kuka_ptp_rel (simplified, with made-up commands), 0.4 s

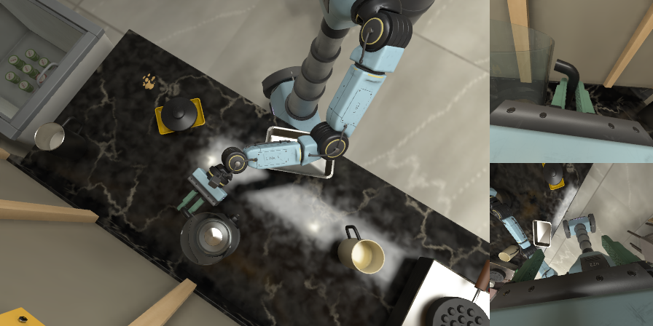R joints 148 -14 -111 38 -28 115 -125, 350 68 702, 0 0 -100, 0 -100 0, 110. L joints 28 38 -13 78 -20 -40 -119, 638 548 294, 84 52 -16, 53 -85 1, 18. Torso joints 487. Camera 467 641 1199, -4 -21 -98, -98 21 -1

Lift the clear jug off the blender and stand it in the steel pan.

R: PTP_REL {A1 0.18, A2 0.47, A3 0.06, A4 0.79, A5 0.07, A6 -0.30, A7 0.16}
L: PTP_REL {A1 0.69, A2 1.22, A3 -0.44, A4 1.99, A5 2.31, A6 -2.03, A7 -1.42}
L: GRIP(0.0)
